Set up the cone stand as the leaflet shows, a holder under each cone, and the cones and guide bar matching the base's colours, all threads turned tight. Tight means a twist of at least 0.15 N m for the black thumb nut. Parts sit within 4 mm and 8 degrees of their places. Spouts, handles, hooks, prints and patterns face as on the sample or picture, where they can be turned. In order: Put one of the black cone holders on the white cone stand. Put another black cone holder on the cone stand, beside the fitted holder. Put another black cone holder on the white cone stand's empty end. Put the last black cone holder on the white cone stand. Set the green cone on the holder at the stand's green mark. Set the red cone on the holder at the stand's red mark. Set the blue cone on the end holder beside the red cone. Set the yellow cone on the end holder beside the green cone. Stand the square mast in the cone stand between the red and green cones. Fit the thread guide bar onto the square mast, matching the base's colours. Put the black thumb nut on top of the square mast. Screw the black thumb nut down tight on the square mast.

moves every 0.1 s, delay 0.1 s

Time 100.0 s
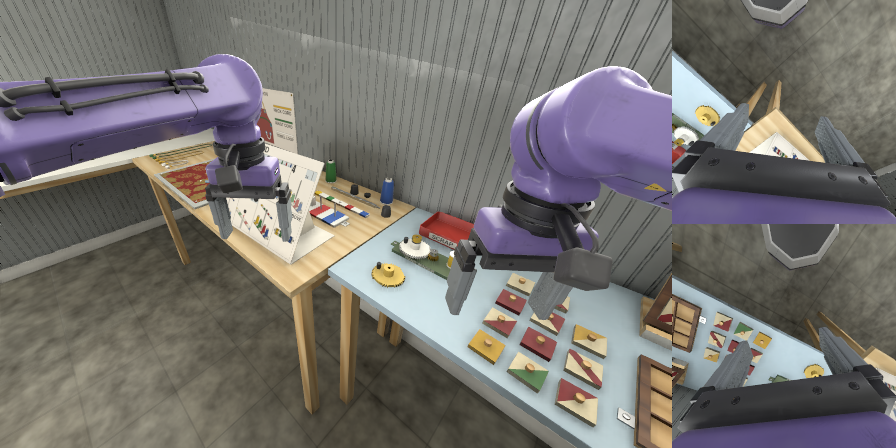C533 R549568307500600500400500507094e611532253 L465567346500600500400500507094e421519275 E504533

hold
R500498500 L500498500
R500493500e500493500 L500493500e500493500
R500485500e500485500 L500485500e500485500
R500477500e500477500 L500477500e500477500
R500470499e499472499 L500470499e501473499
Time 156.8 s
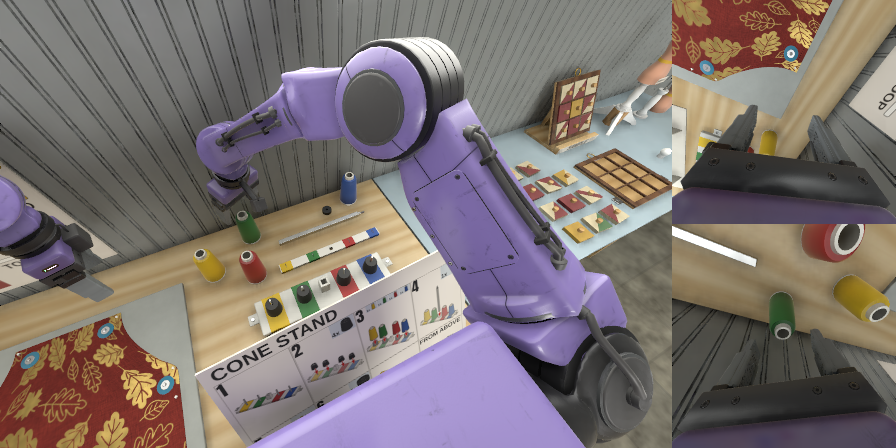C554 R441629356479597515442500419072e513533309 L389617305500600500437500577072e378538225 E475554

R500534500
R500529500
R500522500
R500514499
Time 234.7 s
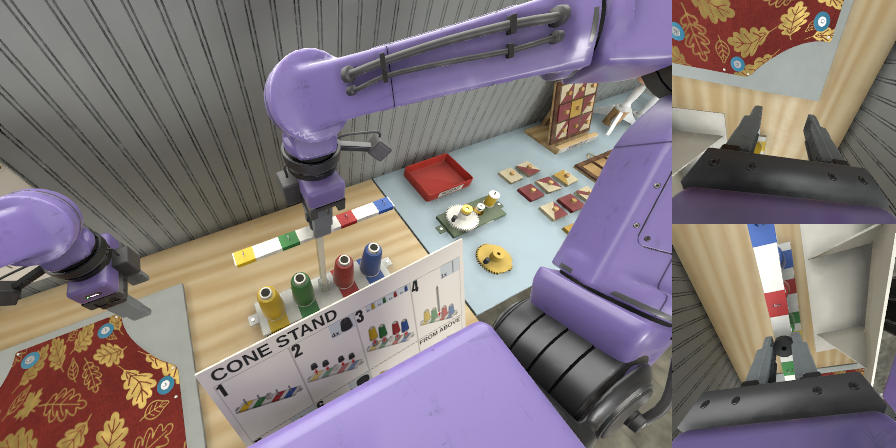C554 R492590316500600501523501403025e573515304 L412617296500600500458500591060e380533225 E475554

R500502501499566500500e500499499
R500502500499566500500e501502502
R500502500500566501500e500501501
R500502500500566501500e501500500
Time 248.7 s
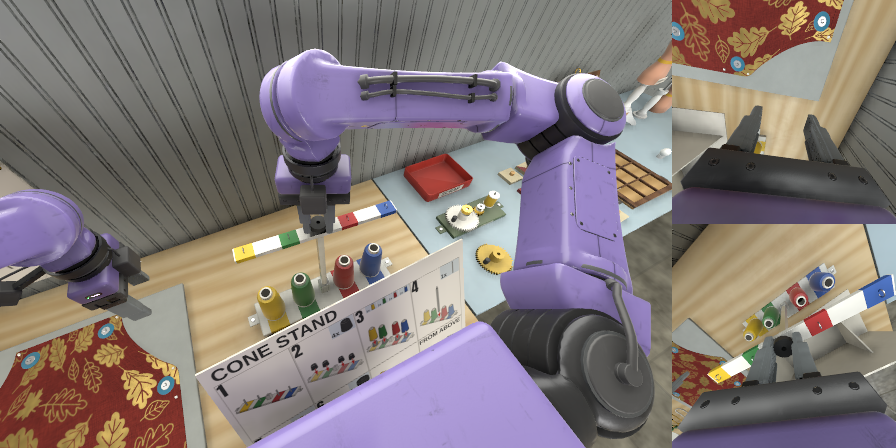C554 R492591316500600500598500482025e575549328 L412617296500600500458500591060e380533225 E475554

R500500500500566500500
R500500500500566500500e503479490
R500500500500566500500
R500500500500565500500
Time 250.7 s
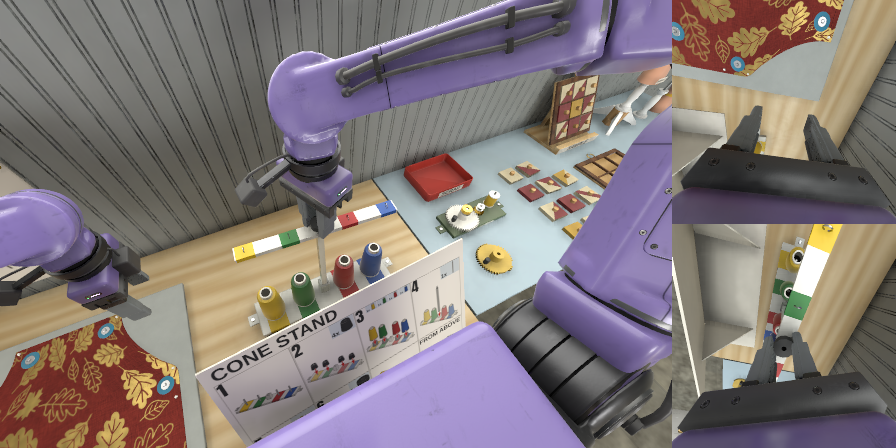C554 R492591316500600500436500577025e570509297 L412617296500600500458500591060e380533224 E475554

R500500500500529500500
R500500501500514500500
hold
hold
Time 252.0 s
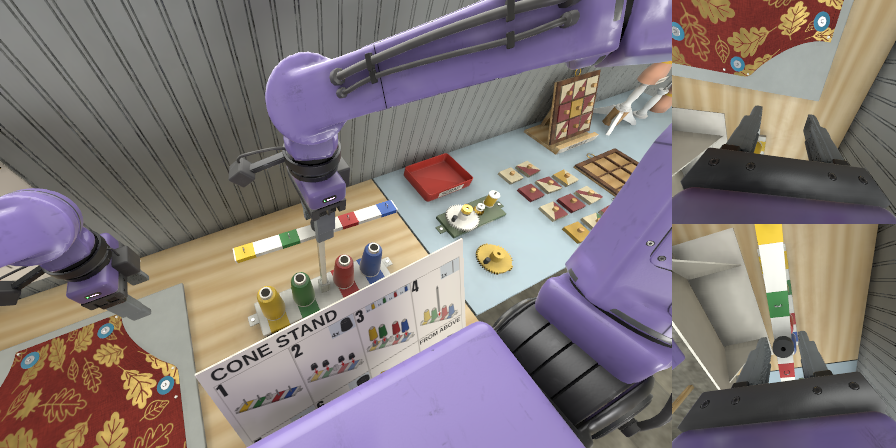C554 R492591316500600500455500589040e568507294 L412617296500600500458500591060e380533224 E475554

R501500500500445500500e513522529
R501500500500438500500
R500500500500435500500e511527530
R500500500500434500500
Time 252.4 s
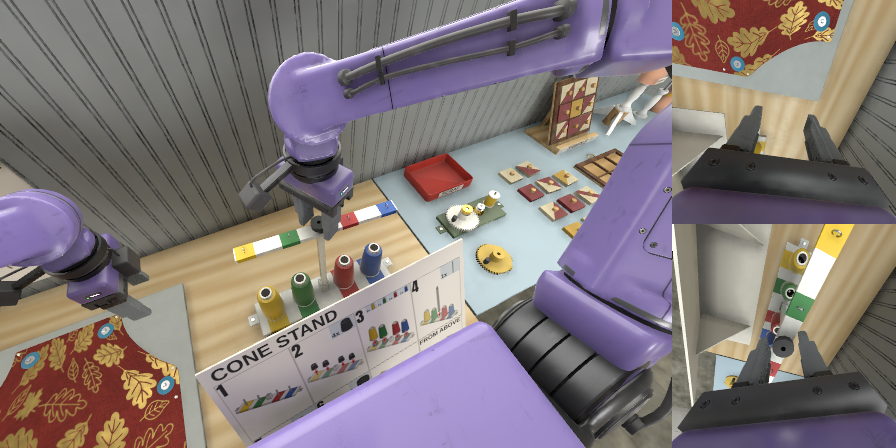C554 R492591316500600500409500542040e573515304 L412617296500600500458500591060e380533224 E475554

R500500500500434499500e507526527
R500500500500435499500
R500500500500435500500e504525522
R500500500500435500500
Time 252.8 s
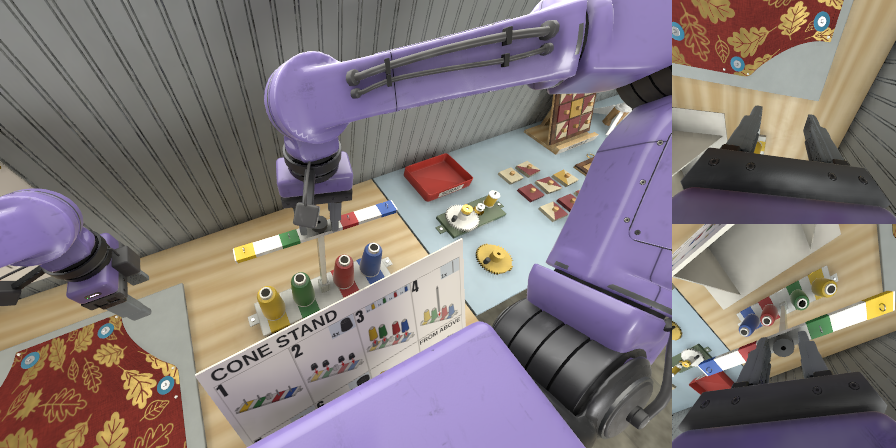C554 R492591316500600500403500476040e575522311 L412617296500600500458500591060e380533224 E475554

R500500500500434500500e503525519
R500500500500434500500
R500500500500435500500e500525517
R500500500500435500500
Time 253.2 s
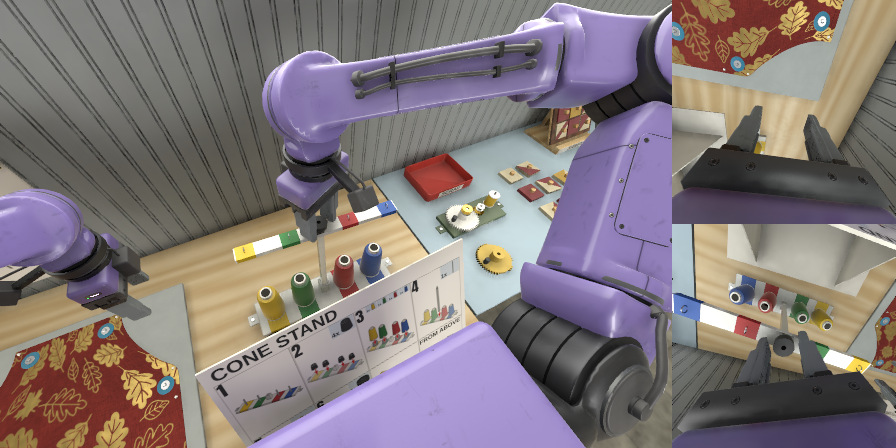C554 R492591316500600500456500410040e576532319 L412617296500600500458500591060e380533224 E475554

R500500499500435500500
R500500500500434500500e498522513
R500500500500434500500
R500500500500434500500e497524513
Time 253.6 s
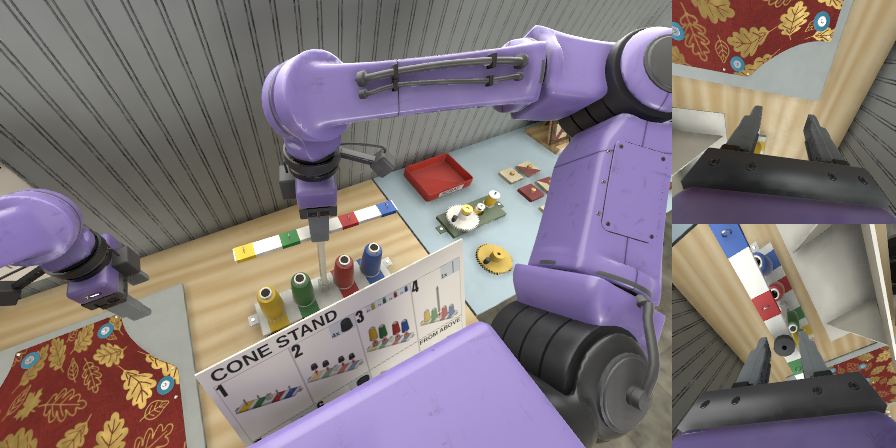C554 R492591316500600500531500405040e576539323 L412617296500600500458500591060e380533224 E475554

R500500500500435500500
R500500500501435500500e496523511
R500500500501435500500
R500501500500434500500
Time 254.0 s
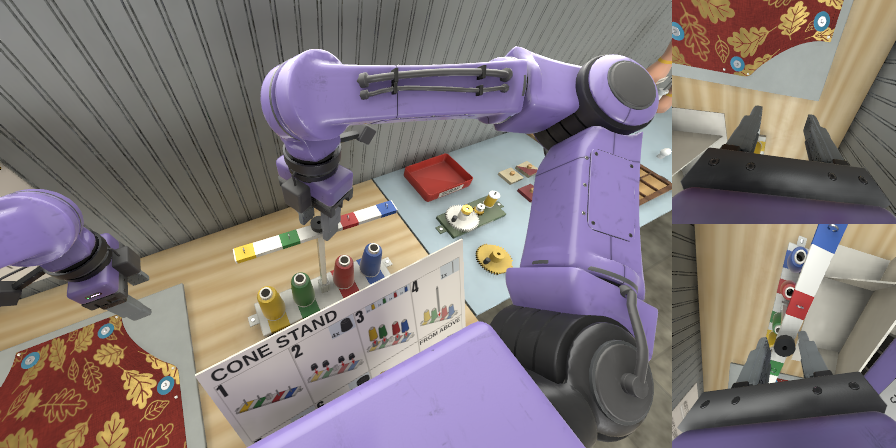C554 R492591316500600500583500445040e575545326 L412617296500600500458500591060e380533224 E475554

R500501500500436500500e494522508
R500501500500443500500
R500500500500453500500
R500499500500470500500
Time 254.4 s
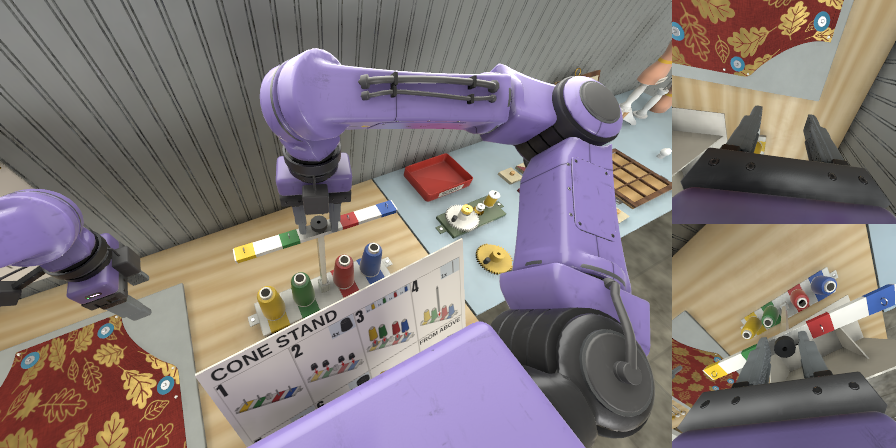C554 R492591316500600500597500523040e573553329 L412617296500600500458500591060e380533224 E475554

hold
R500500499
hold
hold
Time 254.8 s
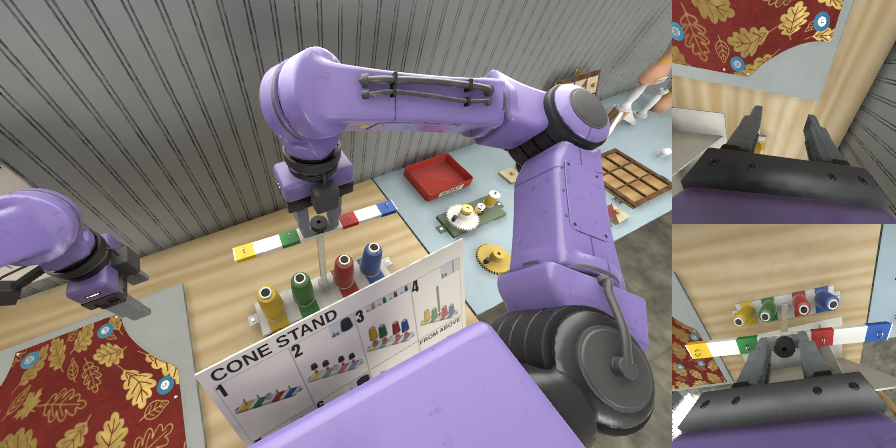C554 R492591316500600500591500542040e573554330 L412617296500600500458500591060e380533224 E475554

R500500500500500500460
hold
hold
hold
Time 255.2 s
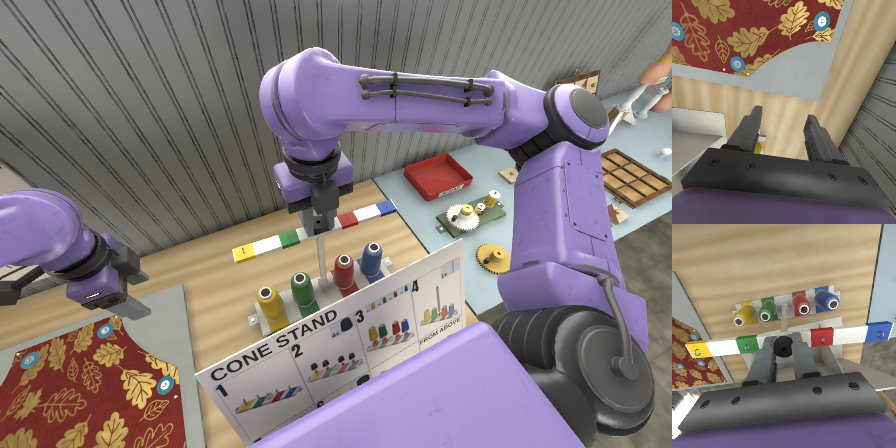C554 R492591316500600500591500542025e573554330 L412617296500600500458500591060e380533224 E475554

R500500500500502500500
R500500500500513500500e500499500
R500500500500527500500
R501500500500544500500
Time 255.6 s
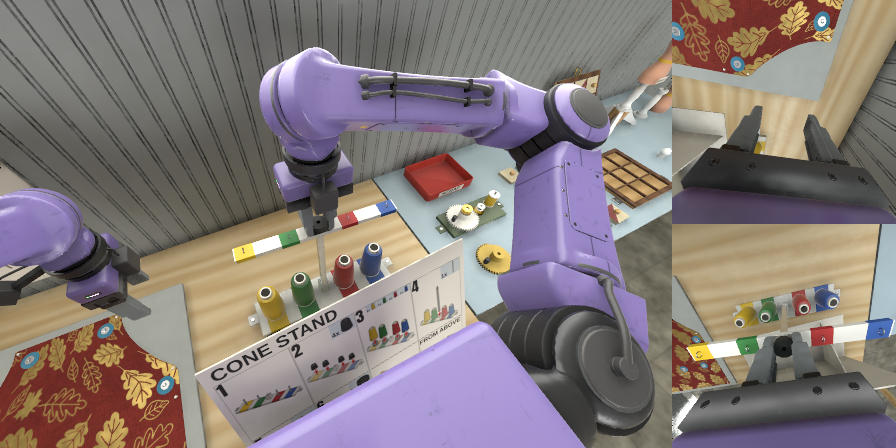C554 R492591316500600500595500530025e573554330 L412617296500600500458500591060e380533224 E475554

R501500500500555500500e505482493
R500500500500562500500
R500500500500565500500
R500500500500566500500e503479491
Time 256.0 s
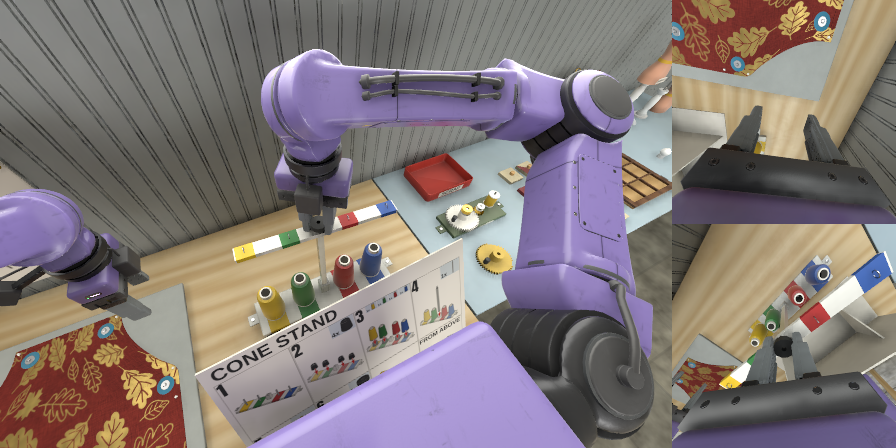C554 R492591316500600500593500464025e575547327 L412617296500600500458500591060e380533224 E475554

R500500500500566500500
R500500500500566500500
R500500500500566500500e502478489
R500500500500566500500
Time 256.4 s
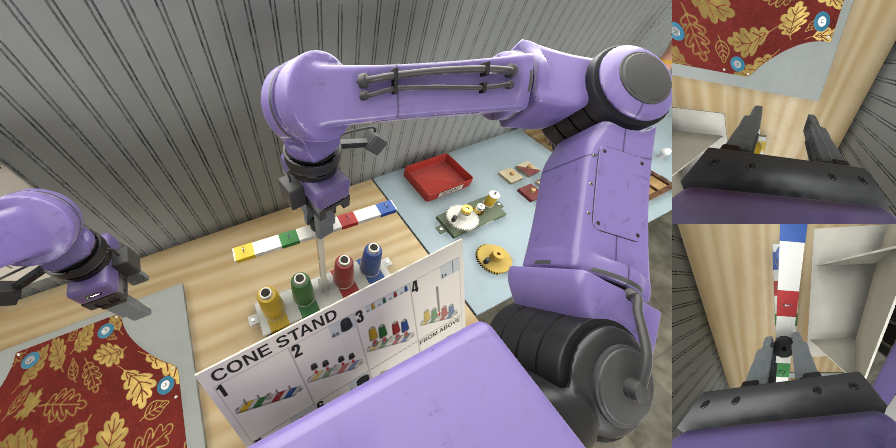C554 R492591316500600500541500409025e576539323 L412617296500600500458500591060e380533225 E475554

R500500500499565500500
R500500500499565500500e500479487
R500500500500566500500
R500500499500566500500e499479486
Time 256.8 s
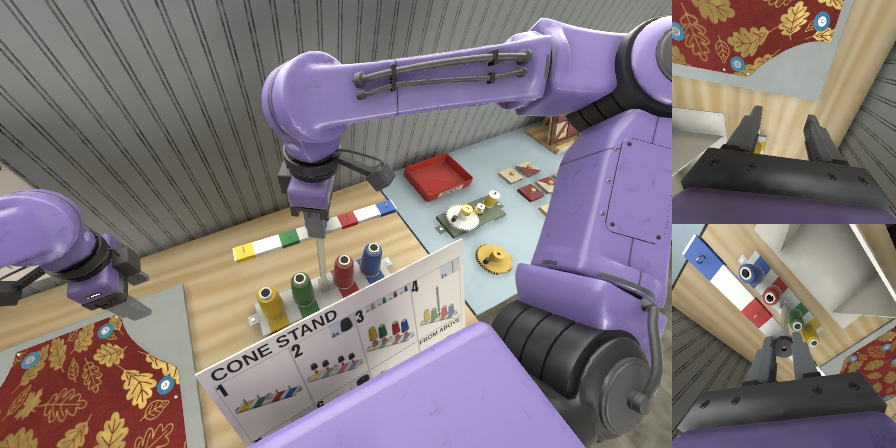C554 R492591316500600500466500406025e576532319 L412617296500600500458500591060e380533225 E475554

R500500499500566500500
R499500500500565501500e498478483
R499500500500566501500
R499500500500566501500e496478480
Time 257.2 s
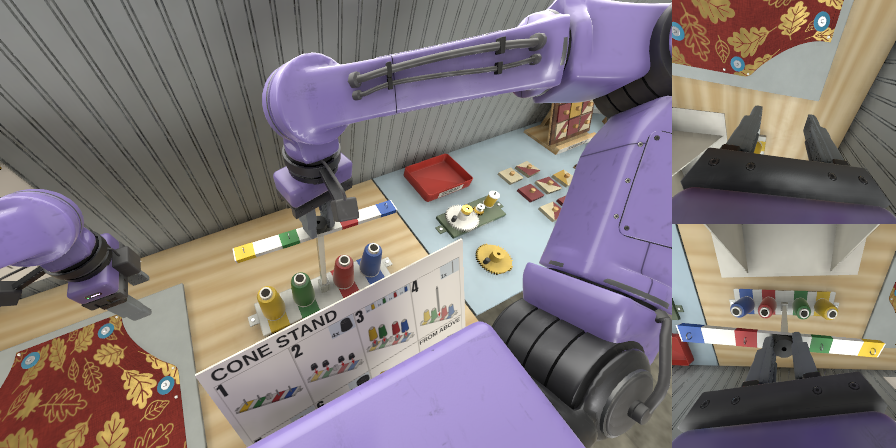C554 R492591316501600500410501457025e575524313 L412617296500600500458500591060e380533225 E475554

R500500500500566501500
R500500500500565501500e495478477
R500500500500565501500
R500500500500565500500e490476473
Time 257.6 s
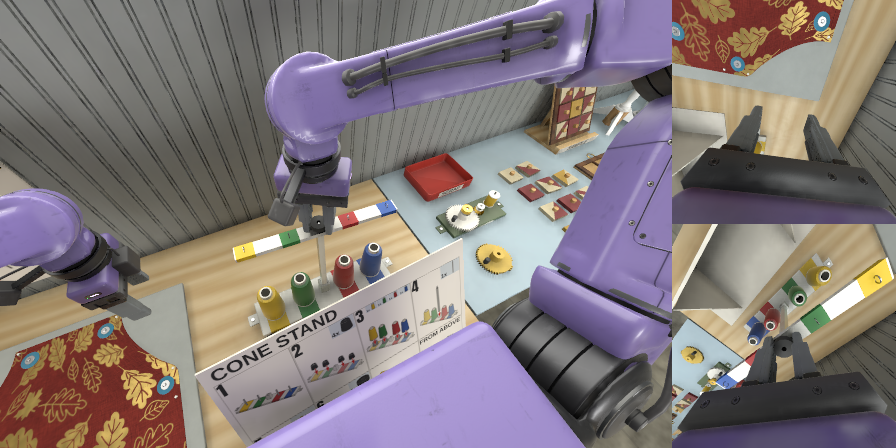C554 R492591316500600500405500532025e573516305 L412617296500600500458500591060e380533224 E475554

R500500500500564500500
R500500501500557500500e488480474
R500500501501547500500
R500500500501530500500
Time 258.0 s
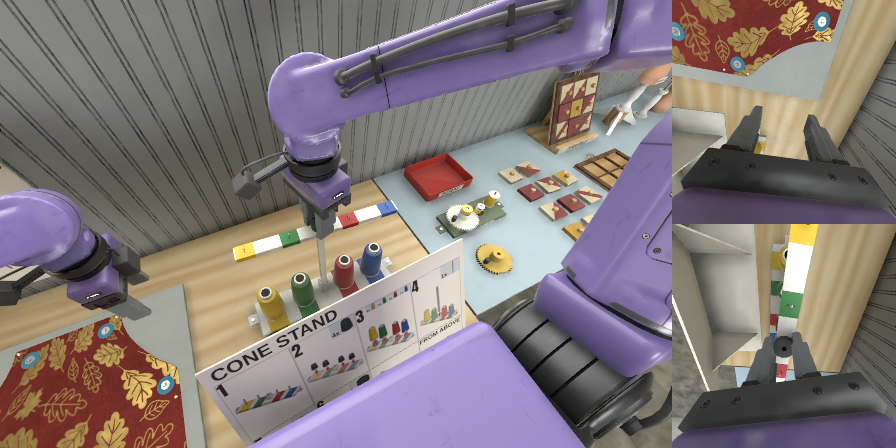C554 R492591316500600499447500585025e569508296 L412617296500600500458500591060e380533225 E475554

hold
hold
R500500501
R500500501500500500500
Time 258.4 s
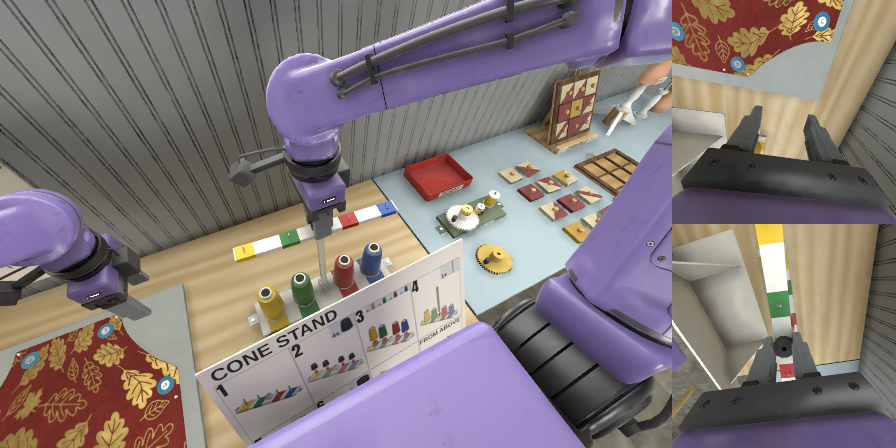C554 R492591316500600500458500591025e568507293 L412617296500600500458500591060e380533224 E475554

hold
hold
R500500500500500500515
hold
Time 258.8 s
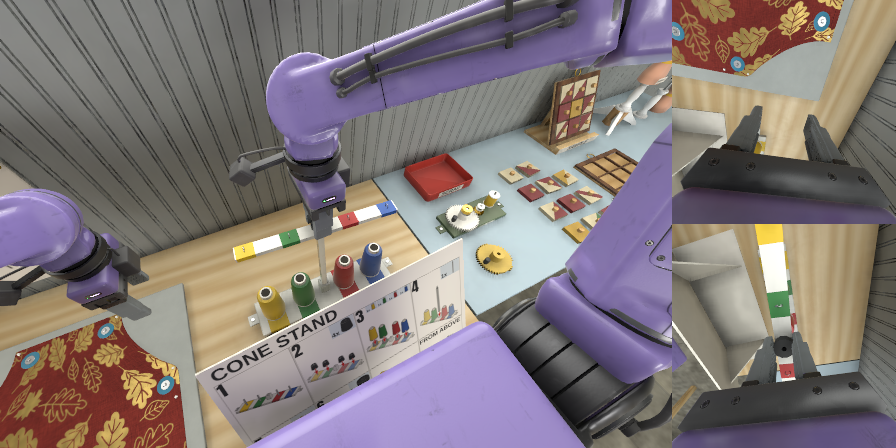C554 R492591316500600500459500591040e568507294 L412617296500600500458500591060e380533224 E475554

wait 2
R500500500501498500500
R500500500501487500500e505506509
R500500500500473500500
R500500500500456500500
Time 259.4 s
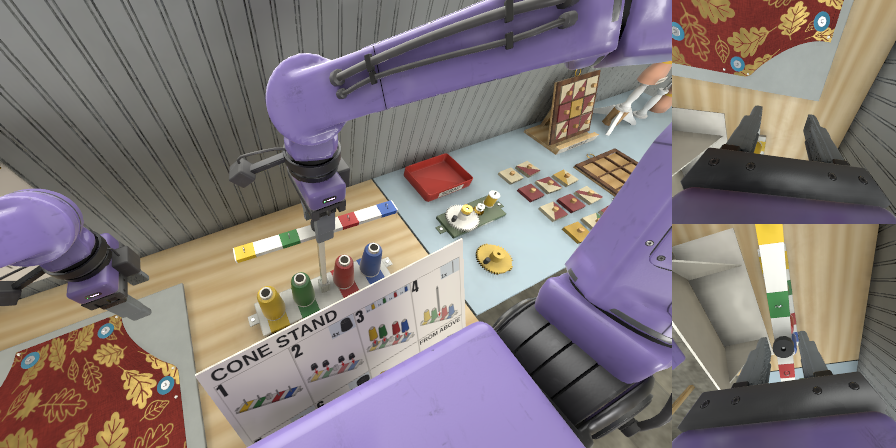C554 R492591316500600500452500588040e569508296 L412617296500600500458500591060e380533225 E475554

R501500501500445500500e512521528
R500500500500438500500
R500500500500435500500e511527530
R500500500500435500500
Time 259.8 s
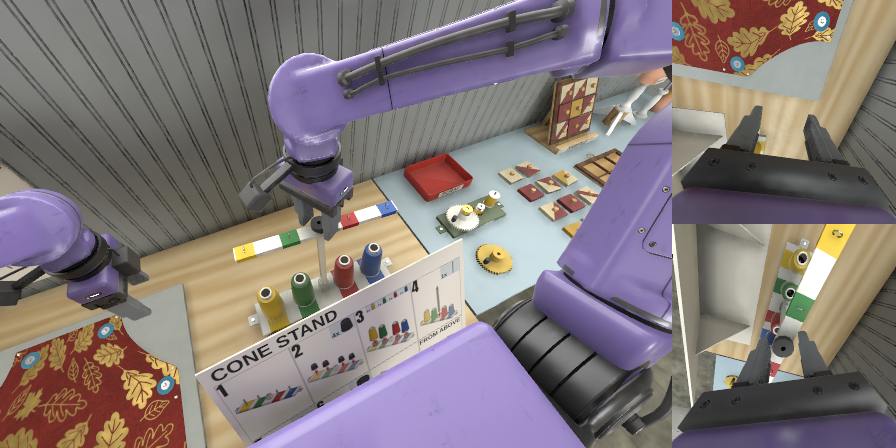C554 R492591316500600500409500542040e573516305 L412617296500600500458500591060e380533224 E475554

R500500500500435500500e508527526
R500500500500435500500
R500500500500434500500e504526523
R500500500500434500500
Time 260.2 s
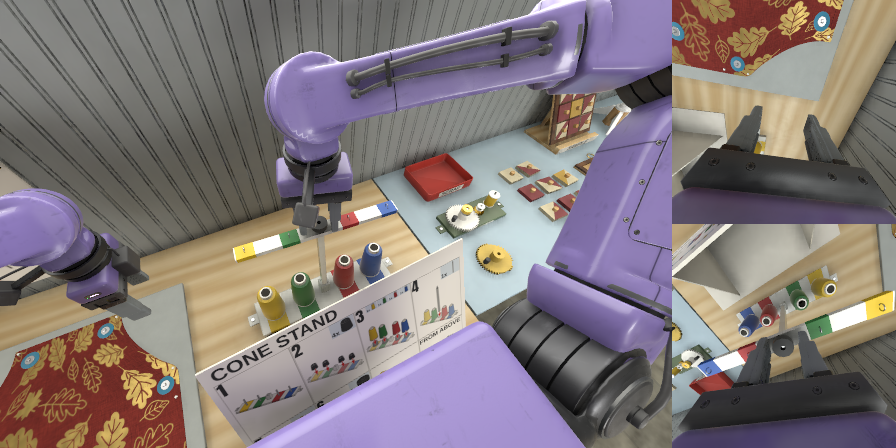C554 R492591316500600500406500467040e576524313 L412617296500600500458500591060e380533224 E475554

R500500500500434500500e502525519
R500500500500435500500
R500500500500435500500e500524516
R500500500500435500500
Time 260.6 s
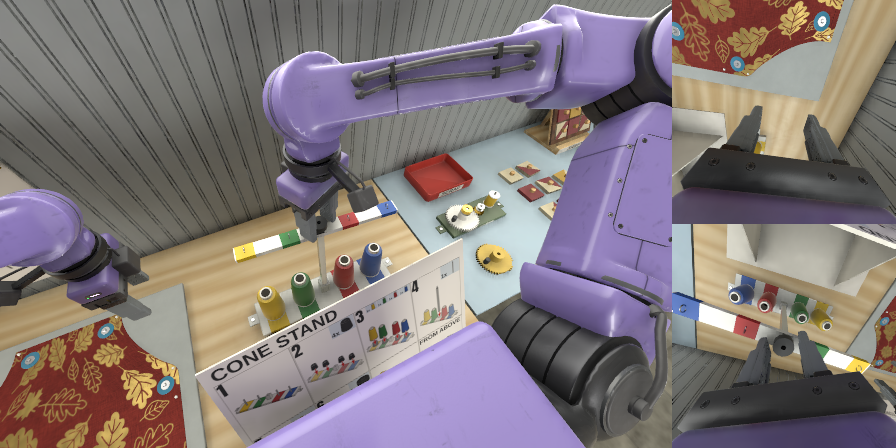C554 R492591316500600500456500410040e576532319 L412617296500600500458500591060e380533224 E475554

R500500500500434500500e499523514
R500500500500434500500
R500500500501434500500e498523513
R501500500501435500500
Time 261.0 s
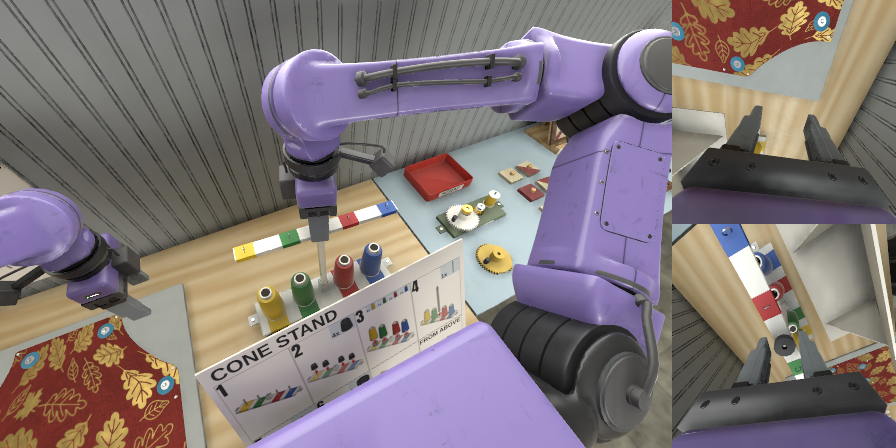C554 R492591316500600500531500405040e576540323 L412617296500600500458500591060e380533224 E475554

R501501500500435500500
R500501500500435500500e496522510
R500500499500434500500
R500500500500434500500e494524510
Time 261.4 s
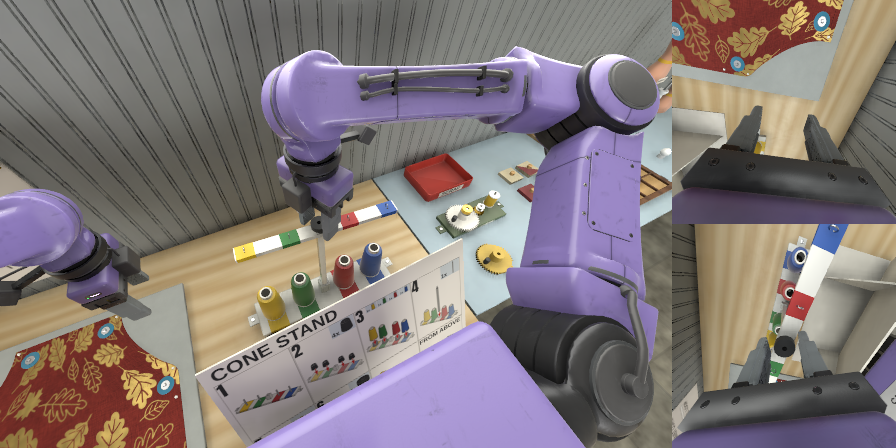C554 R492591316500600500588500453040e575547327 L412617296500600500458500591060e380533224 E475554

R500500500500436500500
R500500500500443500500
R500500500500453500500e495517506
R500500499500470500500
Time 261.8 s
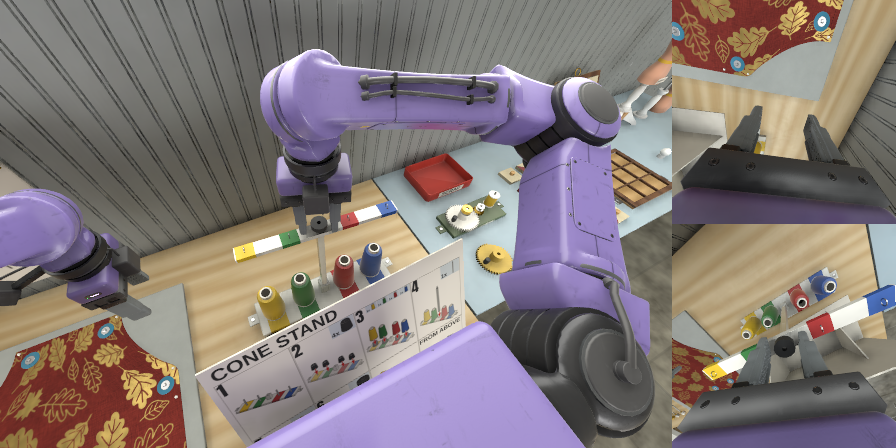C554 R492591316500600500597500524040e573554330 L412617296500600500458500591060e380533224 E475554

hold
R500500500
hold
hold
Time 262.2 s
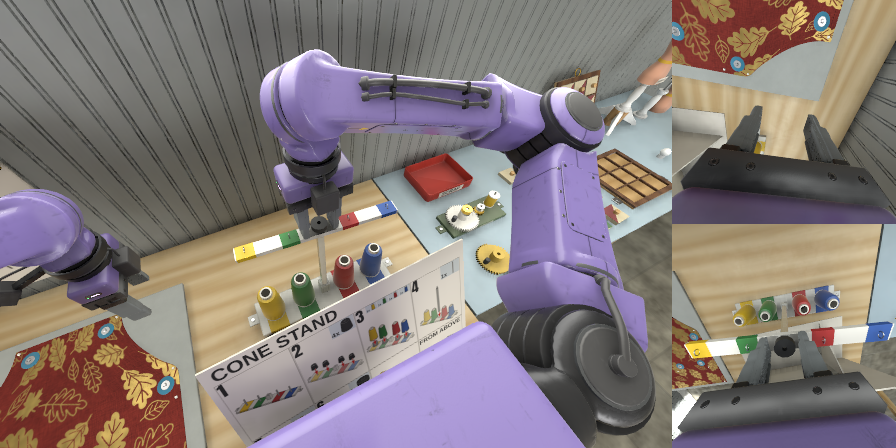C554 R492591316500600500591500542040e573556330 L412617296500600500458500591060e380533224 E475554

R500500500500500500460
hold
hold
hold
R500500500500507500500
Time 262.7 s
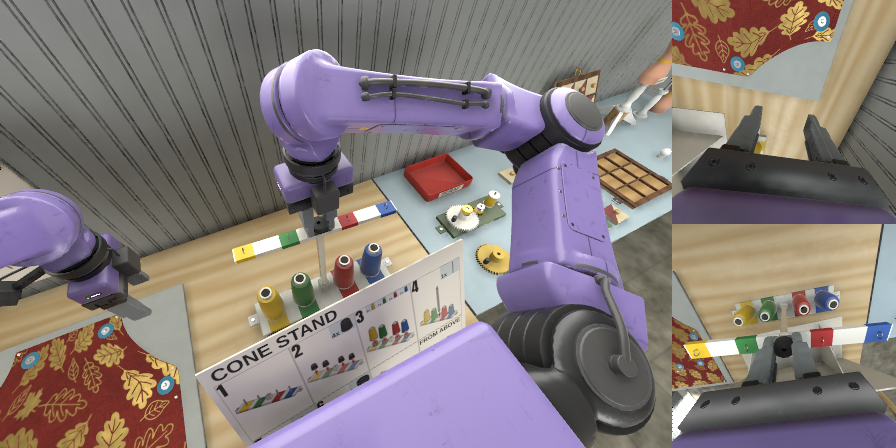C554 R492591316500600500591500542025e573556330 L412617296500600500458500591060e380533224 E475554

R500500500500520500500
R500500500500536500500
R500500500500550500500e504483494
R500500500500559500500
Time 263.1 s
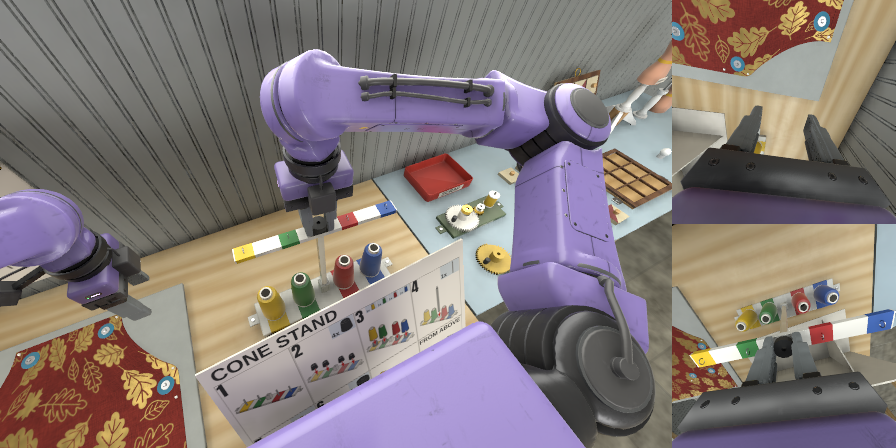C554 R492591316500600500599500517025e574552329 L412617296500600500458500591060e380533225 E475554

R500500500500564500500e504480492
R500500500500566500500
R500500499500566500500e503479490
R500500500500566500500
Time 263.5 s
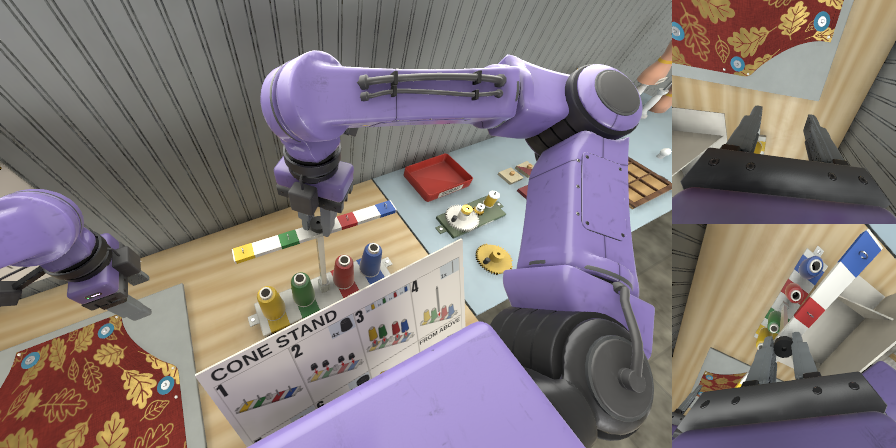C554 R492591316500600500584500446025e575544326 L412617296500600500458500591060e380533225 E475554

R500500500500565500500e502479489
R500500500500566500500
R500500500500566500500e501479489
R500500500500566500500
